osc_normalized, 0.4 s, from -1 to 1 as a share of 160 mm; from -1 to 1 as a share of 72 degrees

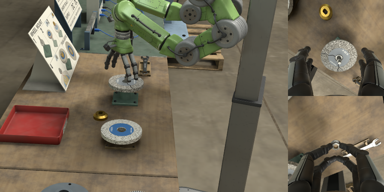R 494 -164 140, 0 0 -100, -20 -98 0, 14, tips 18 -15 146, 18 16 146, -18 7 143, -18 -4 143. L 400 129 150, 1 1 -100, 85 -53 0, 126, tips 18 74 147, 18 -74 146, -18 -74 147, -18 74 147. Base. Camera -144 1710 895, 24 -86 -45, -95 -29 6

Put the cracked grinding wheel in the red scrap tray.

[0.000, 0.000, 0.000, 0.000, 0.000, 0.000, 1.00, 0.000, 0.000, 0.000, 0.000, 0.000, 0.000, 0.000, 0.000, 0.000, 0.000, 0.000, 0.000, -0.050, -0.231, -0.001, 0.000, 0.000, 0.000, -1.00, 0.000, 0.000, 0.000, 0.000, 0.000, 0.000, 0.000, 0.000, 0.000, 0.000, 0.000, 0.000, 0.000, 0.000, 0.000]
